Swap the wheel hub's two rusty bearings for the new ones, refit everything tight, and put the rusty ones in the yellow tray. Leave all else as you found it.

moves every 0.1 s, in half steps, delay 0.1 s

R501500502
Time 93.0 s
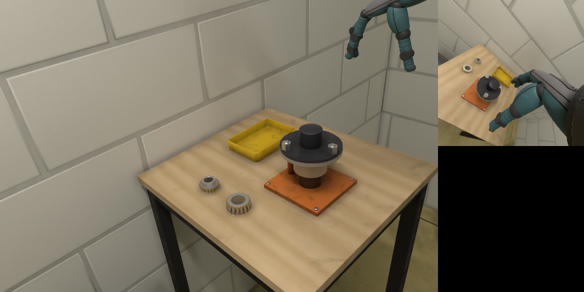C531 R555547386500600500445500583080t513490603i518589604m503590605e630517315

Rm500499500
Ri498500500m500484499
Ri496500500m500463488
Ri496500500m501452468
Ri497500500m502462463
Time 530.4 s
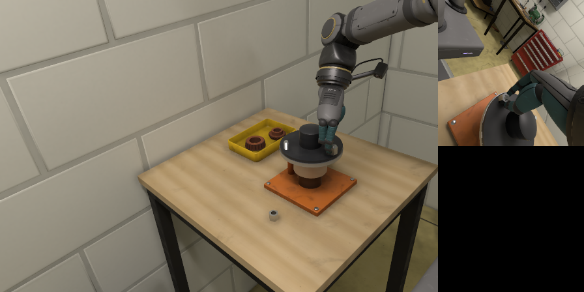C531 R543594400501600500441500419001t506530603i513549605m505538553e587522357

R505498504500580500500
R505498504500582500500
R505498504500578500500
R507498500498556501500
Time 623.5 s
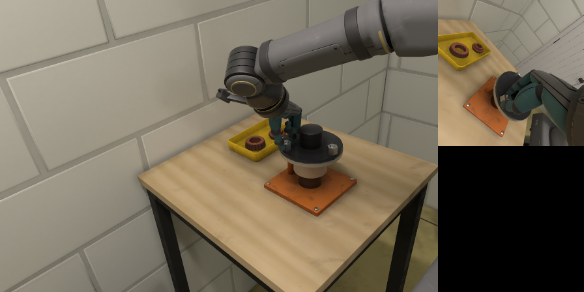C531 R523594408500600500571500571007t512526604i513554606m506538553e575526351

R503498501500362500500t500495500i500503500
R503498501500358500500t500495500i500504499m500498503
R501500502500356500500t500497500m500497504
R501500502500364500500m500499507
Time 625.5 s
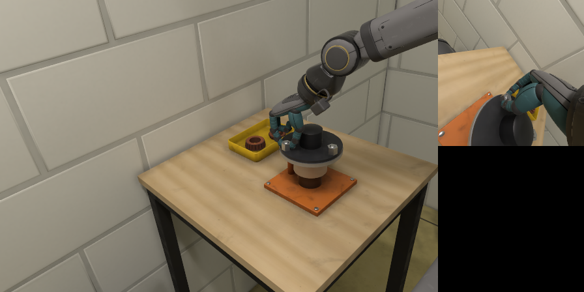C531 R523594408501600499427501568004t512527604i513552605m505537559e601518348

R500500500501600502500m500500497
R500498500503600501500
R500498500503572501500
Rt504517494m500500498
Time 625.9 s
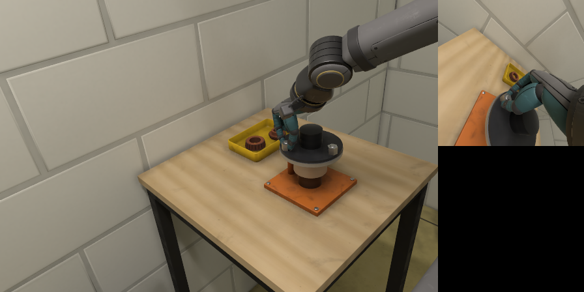C531 R523594408500600499471501596004t511527604i513551605m505537556e596519349

hold
hold
Rm500501498
hold
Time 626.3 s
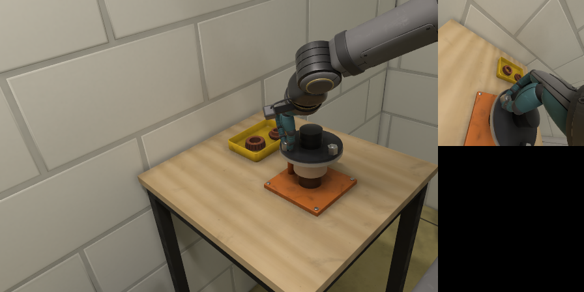C531 R523594408499600500480500598004t510527604i513551605m505537553e596519349

hold
R501500502500526500500
R500500500500552500500
R500500500500574500500t506517494
R502498499499578498500
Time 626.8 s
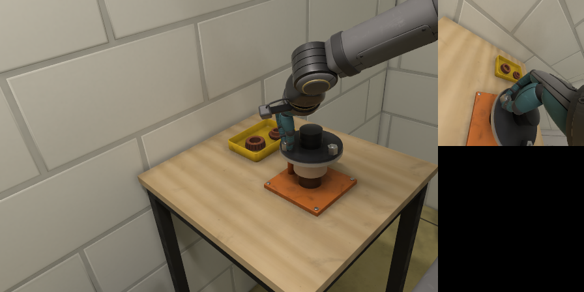C531 R523594408499600500502500600005t509527604i513551605m505538553e591520349

R502498499499580498500
R502500499499576498500t509517494
R502500499502556499500
hold
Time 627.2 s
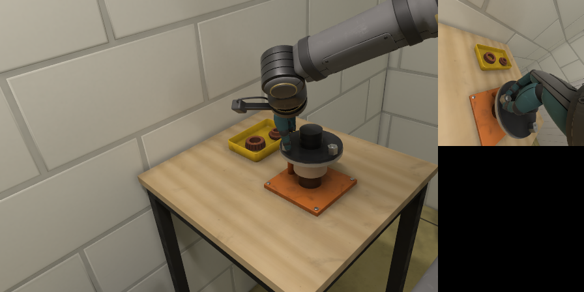C531 R524594408500600500540500591004t509528604i513551605m505538553e582523351

hold
R496498501t510516495
hold
hold
R499500503500500500500
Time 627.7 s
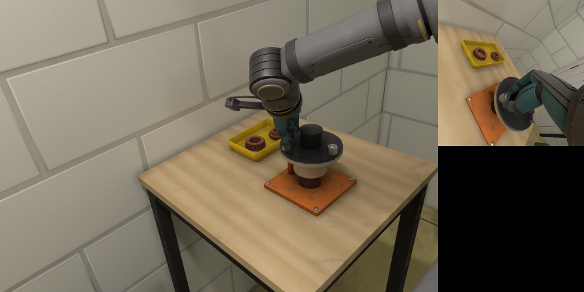C531 R524594408501600501548499588003t510528604i513550605m505538553e581523351

hold
Rt511516494
hold
R497500502t509515495i502485495
Rt504507498i501493498
R492498503498498501500t499500500i500501500
Rt500499500
Rt500498500i500501500
Rt501498500i500501500
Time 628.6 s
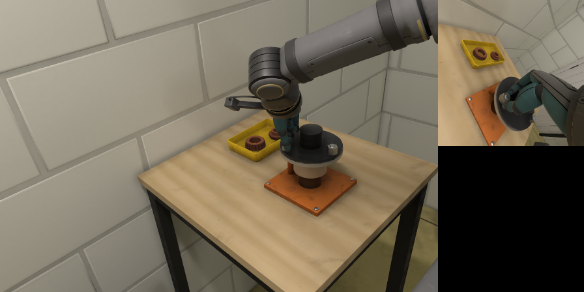C531 R523594408500600500548500588006t508527604i513553605m505538553e580524351

Rt502496500i501503500
Rt503494500i500505499m500499504
Rt503495500i500505499
Ri499503500m500500505
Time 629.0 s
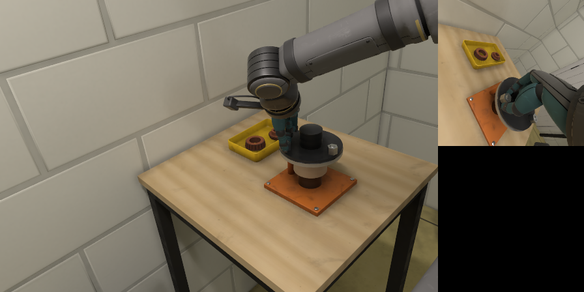C531 R523594408500600500548500588012t510522604i513557605m505537554e580524351

Rt502499500i500501500m500500505
Rm500500505
Ri500499500m500500502
Rm500500502
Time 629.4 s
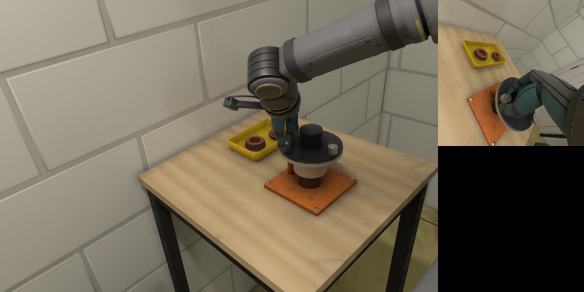C531 R523594408500600500548500588015t513520604i513559605m505536561e580524351

Rm500500502
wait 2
R503480501
R504458499t500496500i500504500
R512434489t500491500i500509500
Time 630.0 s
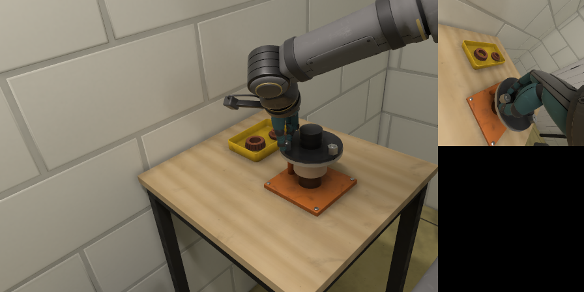C531 R523590408500600500548500588017t513519604i513560605m505537562e581523351

R522422478t500486500i500514500
R530412466t500482500i500517500
R537410461t500485500i500514500
R533420466500500500500i500509500
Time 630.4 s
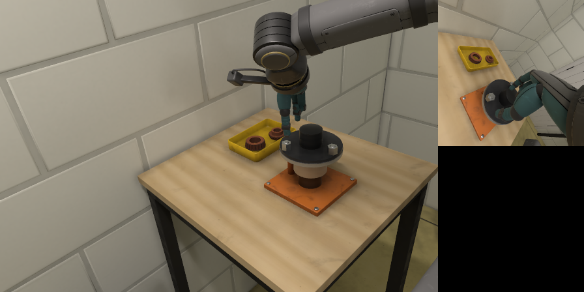C531 R528576402500600500548500588044t513501604i513578605m505537562e589520349

R525440473
R514464486
hold
hold
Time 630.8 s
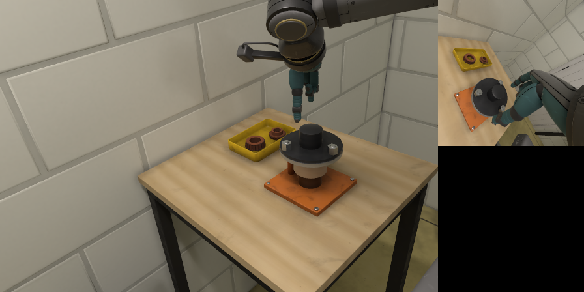C531 R531570399500600500547500588048t513498604i513581605m505537562e594519347

hold
hold
hold
hold
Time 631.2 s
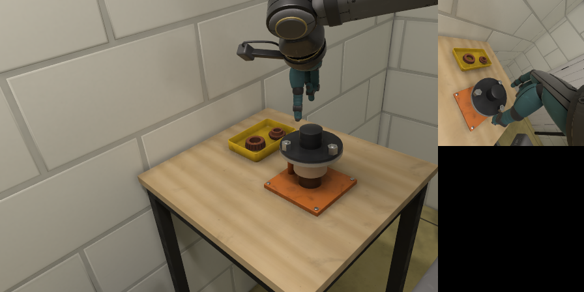C531 R530570399500600500547500588048t513498604i513581605m505537562e594519347

hold
hold
hold
hold
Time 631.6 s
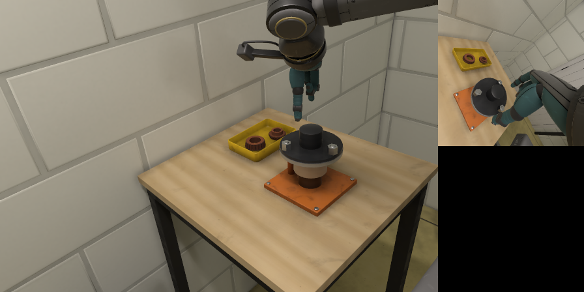C531 R530570399500600500547500588048t513498604i513581605m505537562e594519347

done
